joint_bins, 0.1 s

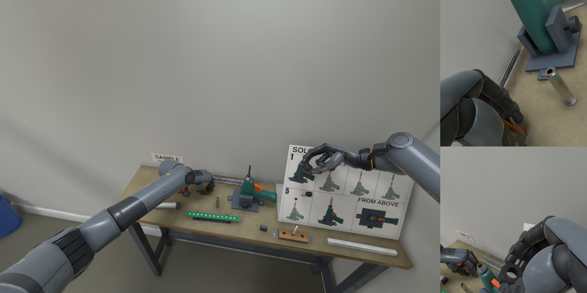R joints 38 59 -31 85 119 -56 6, 623 -185 263, -30 76 -58, 93 36 0, 23, tips 17 28 123, 25 67 124, 6 66 124, -14 43 56. L joints 29 35 -37 77 60 -44 -23, 646 171 28, 6 -6 -100, -71 70 -8, 10, tips 16 -34 124, 25 -61 125, 6 -60 125, -13 -42 58. Torso joints 702. Base. Camera 135 15 708, 76 14 -63, 18 -98 0

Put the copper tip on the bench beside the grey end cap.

128 128 128 128 128 128 128 20 128 128 128 128 128 128 128 128 128 128 128 128 128 128 128 128 128 128 128 61 128 129 128 128 128 128 128 128 128 128 128 129 128 128 128 128
